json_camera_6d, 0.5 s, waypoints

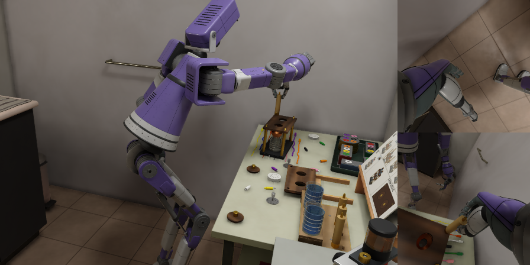R 420 -191 1898, -5 93 37, -83 -24 50, 16, tips 15 30 124, 24 64 125, 6 58 125, -10 40 64. L -248 239 2162, -28 82 -50, -4 -53 -85, 96, tips 15 12 123, 21 -106 124, 4 -106 125, -13 -107 122. Base. Camera 1512, 5 -93 -37
{"right": {"position": [0.420, -0.191, 1.898], "rotation": [-0.552, 0.282, -0.784, -0.832, -0.242, 0.499], "gripper": 0.016, "thumb": [0.015, 0.030, 0.124], "index": [0.024, 0.064, 0.125], "middle": [0.006, 0.058, 0.125], "ring": [-0.010, 0.040, 0.064]}, "left": {"position": [-0.248, 0.239, 2.162], "rotation": [0.960, 0.219, -0.176, -0.036, -0.527, -0.849], "gripper": 0.096, "thumb": [0.015, 0.012, 0.123], "index": [0.021, -0.106, 0.124], "middle": [0.004, -0.106, 0.125], "ring": [-0.013, -0.107, 0.122]}, "base": [0.000, 0.000, 0.000]}

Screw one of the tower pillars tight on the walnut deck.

{"right": {"position": [0.421, -0.191, 1.899], "rotation": [-0.867, 0.144, -0.477, -0.496, -0.339, 0.799], "gripper": 0.000, "thumb": [0.017, 0.046, 0.119], "index": [0.023, 0.054, 0.122], "middle": [0.006, 0.052, 0.123], "ring": [-0.010, 0.040, 0.059]}, "left": {"position": [-0.248, 0.239, 2.162], "rotation": [0.960, 0.219, -0.176, -0.036, -0.527, -0.849], "gripper": 0.096, "thumb": [0.015, 0.012, 0.123], "index": [0.021, -0.106, 0.124], "middle": [0.004, -0.106, 0.125], "ring": [-0.013, -0.107, 0.122]}, "base": [0.000, 0.000, 0.000]}
